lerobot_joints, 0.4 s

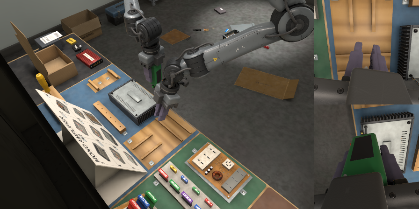R joints -4 4 -57 99 -34 -92 -3, 185 75 198, 1 1 -100, 100 8 1, 46. L joints -19 39 -38 108 -4 -52 45, 276 209 133, 34 -7 -94, -20 -98 0, 17. Torso joints 767. Base. Camera 645 677 868, -40 -53 -75, -74 66 -7
{"right_j1.pos": -4.3, "right_j2.pos": 4.3, "right_j3.pos": -57.2, "right_j4.pos": 98.7, "right_j5.pos": -34.1, "right_j6.pos": -92.3, "right_j7.pos": -3.4, "right_grip.pos": 49, "left_j1.pos": -19.4, "left_j2.pos": 39.2, "left_j3.pos": -38.0, "left_j4.pos": 107.9, "left_j5.pos": -3.7, "left_j6.pos": -51.8, "left_j7.pos": 44.6, "left_grip.pos": 18, "t1.pos": 767.0, "forward.pos": 0.0, "left.pos": 0.0, "turn_left.pos": 0.0}

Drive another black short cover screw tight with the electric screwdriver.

{"right_j1.pos": -5.9, "right_j2.pos": 3.1, "right_j3.pos": -54.8, "right_j4.pos": 100.0, "right_j5.pos": -35.8, "right_j6.pos": -94.3, "right_j7.pos": -6.7, "right_grip.pos": 39, "left_j1.pos": -19.3, "left_j2.pos": 39.2, "left_j3.pos": -38.0, "left_j4.pos": 107.8, "left_j5.pos": -3.7, "left_j6.pos": -51.7, "left_j7.pos": 44.5, "left_grip.pos": 18, "t1.pos": 767.4, "forward.pos": 0.0, "left.pos": -0.1, "turn_left.pos": 0.0}
